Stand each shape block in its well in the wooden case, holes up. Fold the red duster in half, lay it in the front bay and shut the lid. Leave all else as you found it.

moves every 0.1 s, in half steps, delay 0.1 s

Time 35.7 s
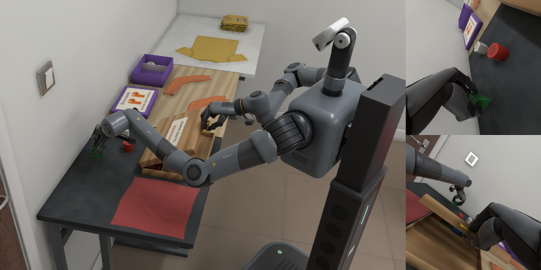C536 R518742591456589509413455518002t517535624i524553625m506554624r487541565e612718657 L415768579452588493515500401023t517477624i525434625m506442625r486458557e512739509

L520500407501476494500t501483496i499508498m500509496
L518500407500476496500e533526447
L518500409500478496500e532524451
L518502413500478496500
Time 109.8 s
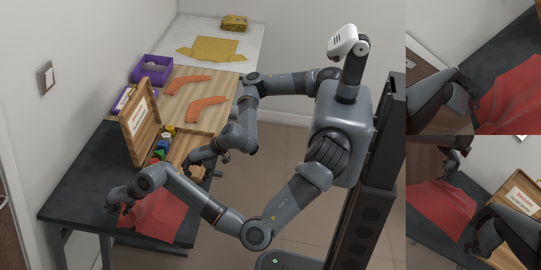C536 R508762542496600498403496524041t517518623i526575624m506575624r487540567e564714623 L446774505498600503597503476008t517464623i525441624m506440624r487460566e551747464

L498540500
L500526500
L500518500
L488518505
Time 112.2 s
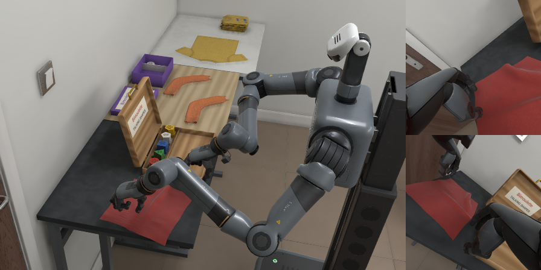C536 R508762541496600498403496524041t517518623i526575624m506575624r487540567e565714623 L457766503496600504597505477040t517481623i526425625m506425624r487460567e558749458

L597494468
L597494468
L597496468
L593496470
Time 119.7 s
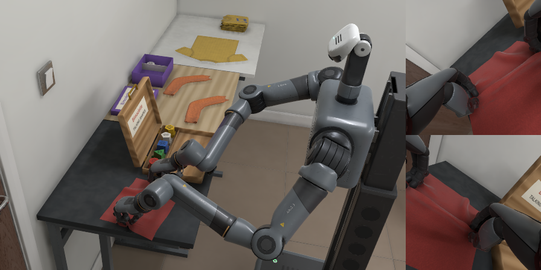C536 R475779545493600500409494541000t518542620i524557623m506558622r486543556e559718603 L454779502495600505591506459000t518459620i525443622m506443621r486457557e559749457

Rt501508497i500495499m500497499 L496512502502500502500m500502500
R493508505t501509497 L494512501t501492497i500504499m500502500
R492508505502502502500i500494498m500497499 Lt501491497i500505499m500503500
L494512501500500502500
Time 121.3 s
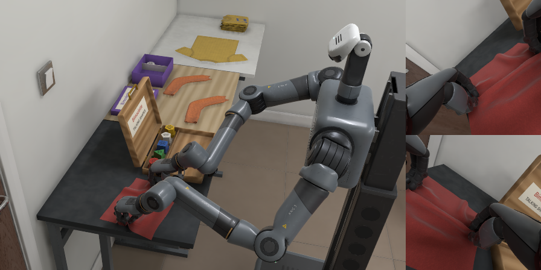C536 R473778545488599502410488541000t517542621i524556624m506555623r486543556e559718603 L453779502491599507590512459000t517456621i524445623m506445622r486457557e561751457

R498456502i499492497e493476509 L498456500t502491497i500505499m500504499
R502450500e493474509 L502448500
R502452500e495478508 L502452500t501491496m500505498
R502460500 L500460500t501490496i500506498m500506498
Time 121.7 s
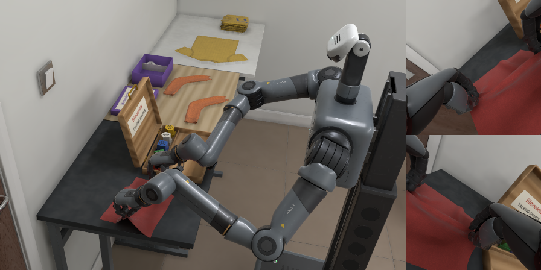C536 R473769545487599502410488541000t517542621i524556624m506554623r486543556e558714605 L453770503490599507590512459000t517456621i524446623m506445623r486457557e559749456

R500478500 L498478500
R500492500
Lt502489496
R500500500
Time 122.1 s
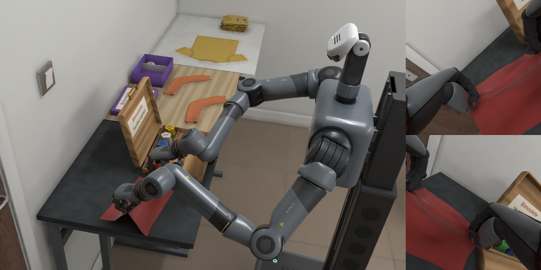C536 R473765545488599503410488541000t517542621i524556624m506554623r486543556e558712606 L453766503491599507590512459000t517457621i524446623m506446623r486457557e557747455

R500496500 L502496500
R504474498498498498500 L506472499502498498500
R510446499499496494500 L510444497502496498500
R514426499499494492500 L514422497502494496500
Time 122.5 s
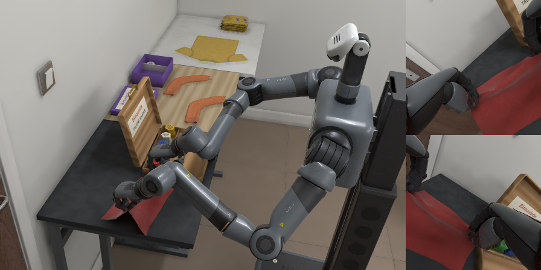C536 R474759545490599502409490540000t517542621i524556624m506554623r486543556e558709607 L454760502491599508591511460000t517456621i524446623m506446623r486457557e557746454

R518414500497494490500e494458518 L518412500505494494500
R525416512497494488500e499458530 L527414510507494495500
R536426527497492488500e506470543 L540424524505494494500
R548450548497492488500e520488564 L556450543505494494500
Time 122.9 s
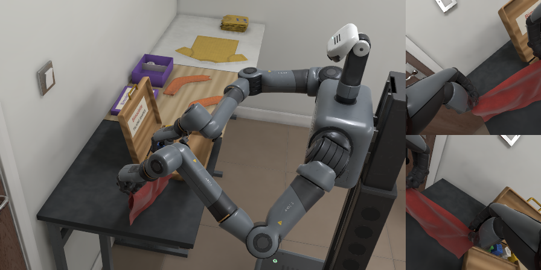C536 R479743546496600499407497536000t517542621i524556624m506554623r486543556e557703611 L459744503494599511593510465000t517456621i524446623m506446623r486457557e553743454

R558474567497494490500e531498579 L569474562505494494500
R563494578497494490500e543508586 L574494571505494494500
R563504580497494490500e551506587 L572502573505496494500
R563510582497496490500 L572506571503496494500
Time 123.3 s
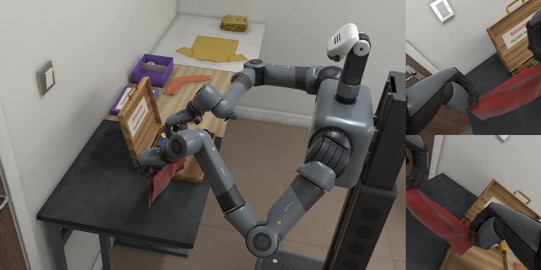C536 R493738563504600496405505530000t517543621i524556624m506554623r486543556e566702632 L476739519497599515595507470000t517456621i524446623m506446623r486457557e555747458

R561510580497496490500 L574508571502496496500
R561508580497494490500 L574506573504496496500
R563508580499494490500 L574506573505496494500
R563508580499496490500 L574506571505496494500m500506497
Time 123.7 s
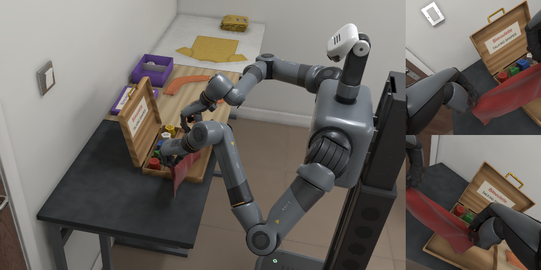C536 R507739581511599495404512527000t517543621i524556624m506554623r486543556e581703648 L492740535500598517596505473000t517456621i524446623m506446623r486457557e557751464

R563508580497496490500 L572506571504496496500
R563508580497494492500e592478554 L572506571502496496500
R561508578497494492500 L574506573503496494500
R561506578497496490500 L574506573505496494500
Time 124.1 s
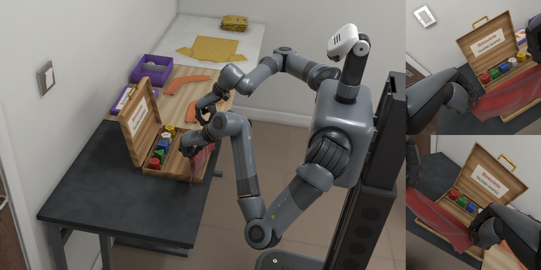C536 R521741598517598493404518522000t517543621i524556624m506554623r486543556e602700660 L508742551502598520597503477000t517456621i524447623m506446623r486457557e558754472

R560508576499496490500 L570506568504496496500
R547520562499496492500 L563512562504496496500
R530534545498496496500 L552524553
R500544526500498500500 L519540534
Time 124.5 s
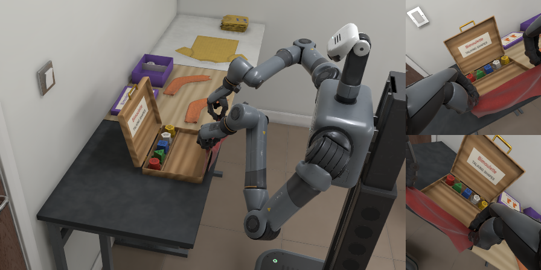C536 R532745612522597492405523519000t517543621i524556624m506554623r486543556e619694665 L523745565503597523598501480000t517456621i524446623m506446623r486457557e559757481

R473544514502500504500 L485550515
R451536508501500508500 L457544508502498500500
R441524509503500510500 L443528509504498504500e491492487
R441520511503502514500 L439520511503498508500
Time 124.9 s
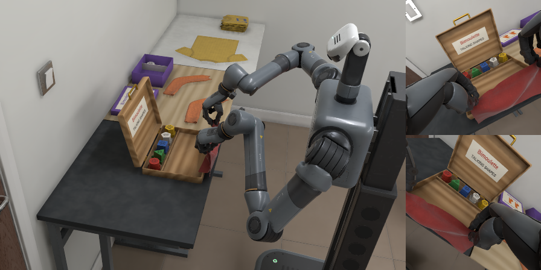C536 R523753614518598494404518519000t517543621i524556624m506554623r486543556e615700664 L515753568502597523598502481000t517456621i524446623m506446623r486457557e560757479

R443522511505502516500 L441522511501498508500
R447528511504500518500 L443528511501498508500
R449532510504500520500 L443532511501498510500
R453536510504500522500e493526493 L449534510501498512500
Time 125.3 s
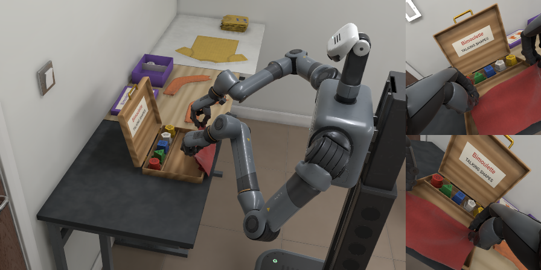C536 R510759617505600497402505520000t517543621i524556624m506554623r486543556e610707662 L502760570496597524598509482000t517456621i524446623m506446623r486457557e557755478

R457538508504500520500e493530491 L455534510499498512500
R461536507504502520500e495536490 L457536510497498512500
R463536507502502520500 L461538509495498512500
R467536507502500520500 L465538507495498512500
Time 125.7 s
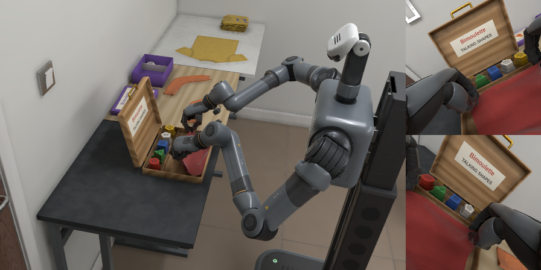C536 R502766619491600499402492520000t517543621i524556624m506554623r486543556e609712660 L493767572488597522597516483000t517456621i524446623m506446623r486457557e556754479

R471534505504500518500 L469534507497498512500
R476532504505502516500 L473530508495498510500
R478526504503500516500 L475528506495498510500
R486516503501500510500 L486518503
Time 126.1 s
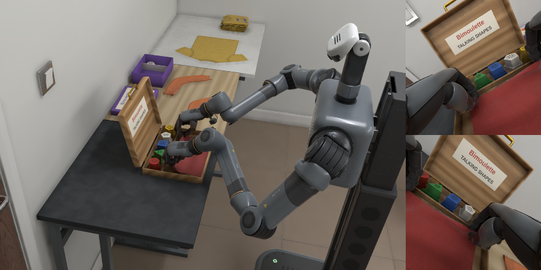C536 R494774620477597502405477520000t517543621i524556624m506554623r486543556e608722657 L485775574479596517596523484000t517456621i524446623m506446623r486457557e555754481

hold
L500498500
hold
hold
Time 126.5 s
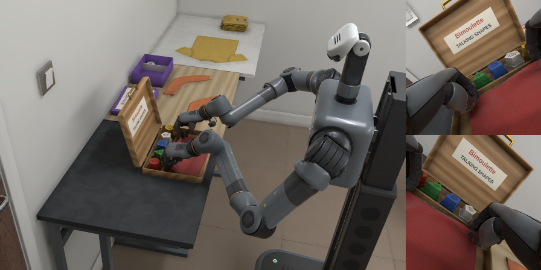C536 R494775620476597502405476520000t517543621i524556624m506554623r486543556e608723656 L485775574479596517596524484000t517456621i524446623m506446623r486457557e555754481

hold
R504498500t502510496i499493497m500497498r500500501 L504498498t501490496i500505498m500505498
R506496499t501502499i500499499m500502500r500499504 L506498499t500499499i500499500m500499500r500501504
R508496499t500491501i501506500m500508501r500500507 L508498499t500510502i501492501m500492501r500502508
R508496499t500490502i500504500m500505502r500498509 L508496499i500495501m500495501r500500507
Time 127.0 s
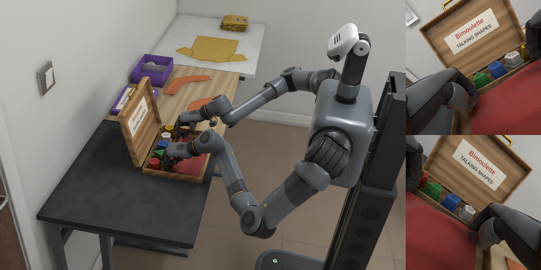C536 R495774620476597502405476520000t517541621i524557624m506557623r487542560e609723656 L486775574479596517596524484000t517458622i524444624m506443623r487459561e556754480

R506488499t500485503i501510501m500509502 L506490499t500514502i501491501m500491501r500501505e494496495
R504478498m500507501 L502480498t499511501i501492501m500493501r500501503
R502468498t500494500 L502468498i501494500
R502460500 L502462500t500501500i500499500m500499500
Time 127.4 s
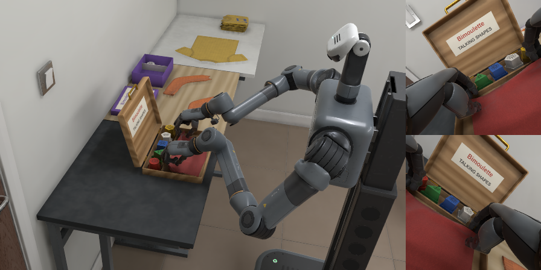C536 R496770620476597502405476520023t517527624i525567625m506567625r487540567e610721658 L487771573479596517596524484022t517473624i525434625m506434625r487460566e554753480

R505454507 L502456502t500505500i500496500m500495500
R509456515498500498500 L500452504498500500500t500506500i501494500m500494500
R521464540499502494500e524454520 L491440509t500505500
R532474567499502492500e540444524 L480430516496500500500
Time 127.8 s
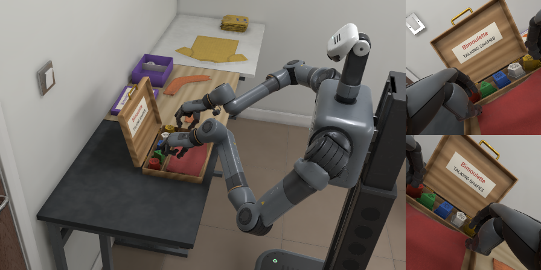C536 R498762622477597502405477521024t517527623i525567625m506567625r487540567e611716660 L487762574479596517596524484032t517477624i526429625m506429625r487460566e552752482

R535486583499502492500e550444523 L472420526
R531500585499504492500e545452516 L463416533496500500500
R522504570501504494500 L457414534496500500500
R515504552500502496500 L455416536496500500500
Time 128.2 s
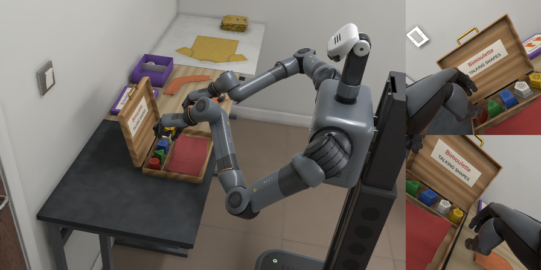C536 R505760641483599502404483523024t517527623i525567625m506567625r487540567e622703664 L478742581479597514596523483034t517478624i526428625m506428625r487460566e541741494

R509504529 L453418536496500502500
L452420538496500502500e461428551
R500500500 L452422540496500500500
L450422540496500500500e468412545
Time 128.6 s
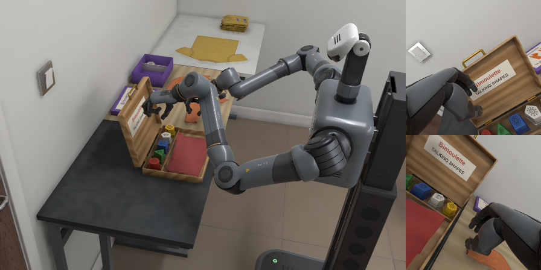C536 R507760645484599502404484523024t517527623i525567625m506567625r487540567e624702665 L467724589480597510596522482034t517478624i526428625m506428625r487460566e533726507

L448426542496500502500e472404542
L446428543496500502500e480394542
L446432545e494394550
L446442541498500502500
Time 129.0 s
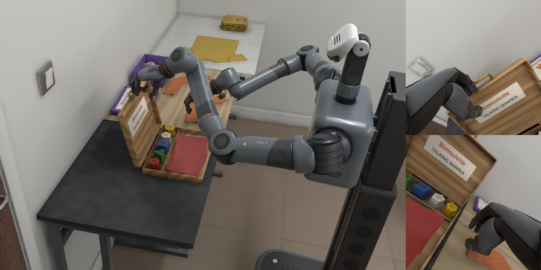C536 R506760645484599502404484523024t517527623i525567625m506567625r487540567e623702665 L456708599480598507596521482034t517478624i526428625m506428625r487460566e529703518

L453464536496500502500
L463482529496500502500
L479494514
hold
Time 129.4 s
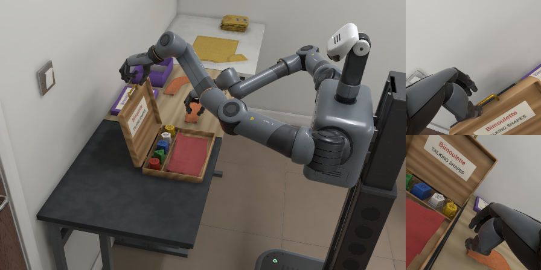C536 R507760645484599502404484523024t517527623i525567625m506567625r487540567e623702665 L448703605480598504596520481034t517478624i526428625m506428625r487460566e535689530

hold
hold
hold
hold
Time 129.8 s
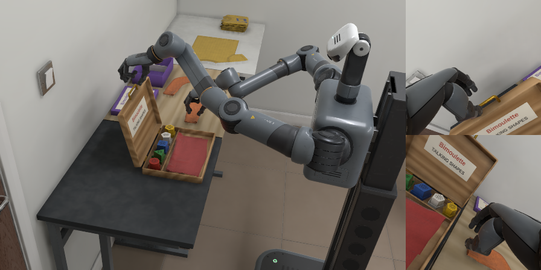C536 R506760645484599502404484523024t517527623i525567625m506567625r487540567e623702665 L448703605479598504596521481034t517478624i526428625m506428625r487460566e535689530

L498516498t500497500i500501500m500501500
L497530494t501493499i500503500m500503499r500500499
L495534493t500496500i500505500m500504500r500500501
L492532497t500496499i500502499m500502499r500499500
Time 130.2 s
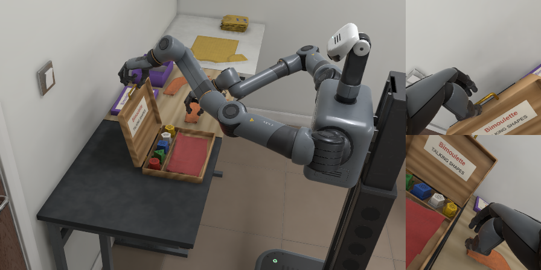C536 R506760645484599502404484523024t517527623i525567625m506567625r487540567e623702665 L447707604479598504596521481028t517474623i526430625m506430624r487460566e534692529

L494530499t499500500i500502500m500501500r500500501
L496526502t500497500i500504500m500505500
L498514502m500504501
Lt500497500i500505500m500505500
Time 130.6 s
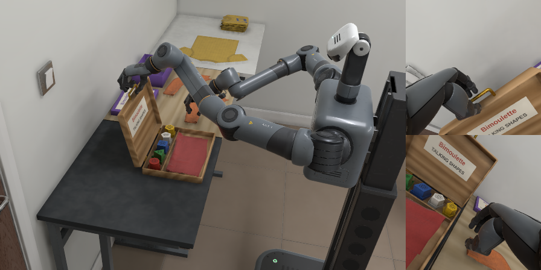C536 R506760645484599502404484523024t517527623i525567625m506567625r487540567e623702665 L446713604479598504596521481020t517471623i525435625m506435625r487460567e534695528

Lt500502500i500504500m500505500
Li500505500m500505500
Li500505500m500505500
L500500498i500505500m500505500
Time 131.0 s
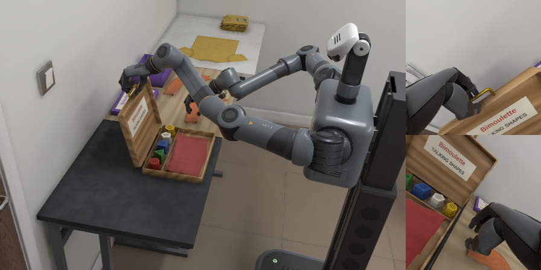C536 R506760645484599502404484523024t517527623i525567625m506567625r487540567e623702665 L446714604479598504596521481016t517473623i525440625m506441625r487460567e534695528

Lt500495499i500501499m500502499r500500499
Lt500498500i500502500m500502500
Lt500496500m500501500
L504498500i500501500m500502499
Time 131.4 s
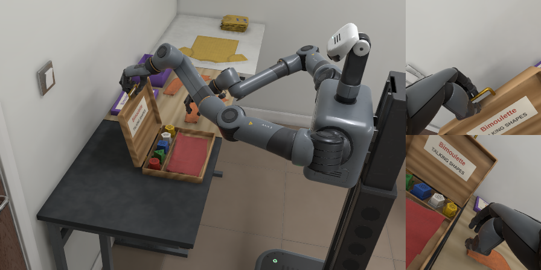C536 R506760645484599502404484523024t517527623i525567625m506567625r487540567e623702665 L446714604479598504596521481012t517471623i524443625m506443625r487460566e534695528

L526494496500500502500t501493499i500502499m500504498r500500498
L553490491501500506500t501493498i500503498r500500497
L576488485501500508500t501491498i500506499m500507498r500500497e477552438
L592490480501500510500t501493498i500505499r500500497e480548436
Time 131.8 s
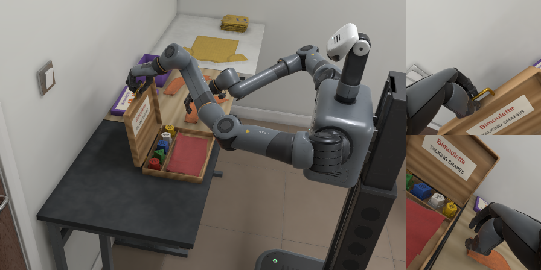C536 R506760645484599502404484523024t517527623i525567625m506567625r487540567e623702665 L456712602475597505595525481003t517465622i524446624m506446624r487460563e530704519

L600498481501500512500t501493498m500505498r500500497e489550445
L602506481503500512500t501491498i500504499m500505498r500500497
L600514481503500512500m500505498r500500497
L600520481501500512500i500505499m500505498
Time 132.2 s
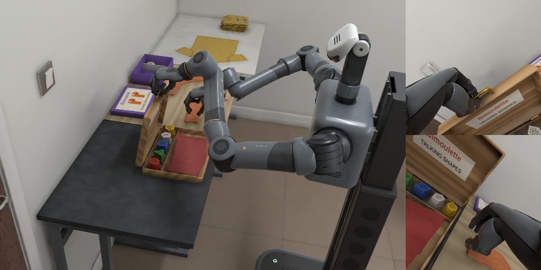C536 R506760645484599502404484523024t517527623i525567625m506567625r487540567e623702665 L477713598466594507592535482000t517462622i524447624m506448624r487460560e529716509

L598528483503500512500i500506498m500506498r500499498
L594536484503500514500m500505498e512542473
L592544484503500516500t500496499i500503499m500503499r500499499e512538475
L588552486502500518500t500498500i500502500m500502500r500499499e516540477
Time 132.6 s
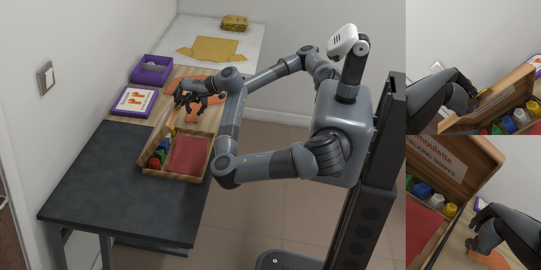C536 R506760645484599502404484523024t517527623i525567625m506567625r487540567e623702665 L497721594455589509587546483000t517463622i524448624m506449624r487459558e532726502

L583560487502500518500t500499500i500501500m500501500r500499500e520542480
L577566487502500518500t501500500r500500501e520538480
L571574488504500518500t501500500i500501500m500500499r500500503e520536482
L565580490504500520500t501500500r500501504e521534486
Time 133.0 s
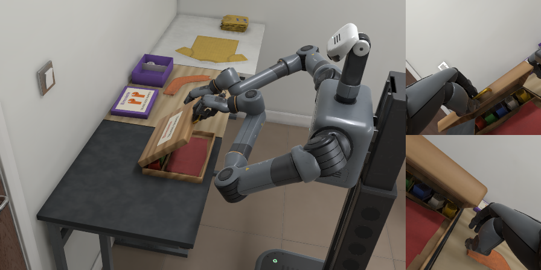C536 R506760645484599502404484523024t517527623i525567625m506567625r487540567e623702665 L513735591443581512580559484000t517465623i524448624m506449624r487458559e536734497

L559586491504500522500i500500499e521530488
L549586492504500520500t500501500i500500499r500501503e523530492
L537576495502500518500m500501500e533542493
L526564496503500516500r500500502e545550490
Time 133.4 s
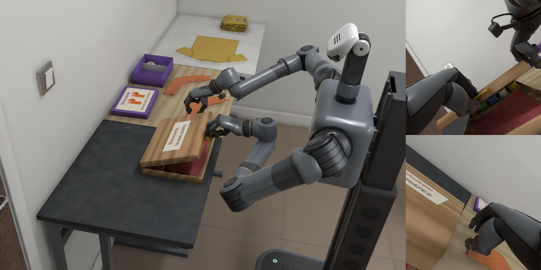C536 R506760645484599502404484523024t517527623i525567625m506567625r487540567e623702665 L522751589432572514570570486002t517466623i524447624m506448624r487459562e539739495

L518550498503500512500t500498499m500500501e543544488
L512538497501500508500r500500501e535534491
L510534499501500508500t501498500e523522494
L508534499501500508500t501497500i500501500m500501499
